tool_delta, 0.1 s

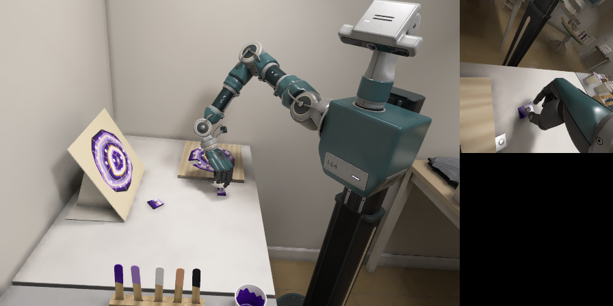R 39 664 1005, 0 100 0, 76 0 -65, 9, tips 15 30 124, 15 64 126, 7 43 74, -10 40 66, -21 39 60. Base. Camera 1512, 5 47 88, 99 -10 0

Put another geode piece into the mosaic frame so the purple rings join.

R501500515500500500494t500504500i501493499m500500500r500500500l501500499 B500500500
